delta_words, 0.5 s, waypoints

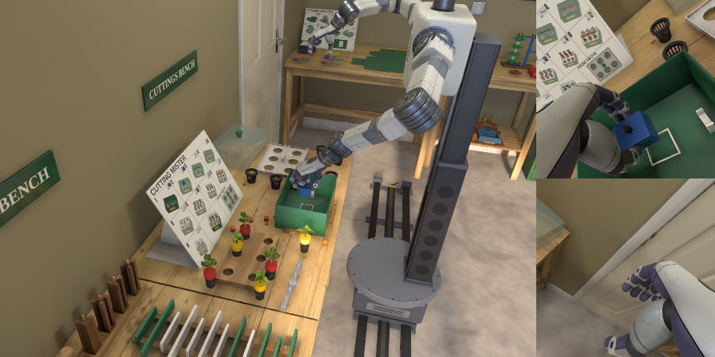R 254 586 1975, 0 100 0, -97 0 26, 65, tips 14 7 125, 21 87 125, 4 87 125, -12 88 122, -27 88 109. L 156 857 1279, -1 100 0, 98 1 -22, 35, tips 15 -23 124, 24 -72 125, 7 -73 125, -10 -42 56, -22 -42 51. Base. Camera 1771, 1 54 84, 100 -2 0

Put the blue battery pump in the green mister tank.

R left 1 tipaway 0t500500500m500500500r500500500l500502500 L right 9 down 60 tipaway 1 cw 2 tipright 1 close 15t501482496i499509498m500509498r500500500l501501501
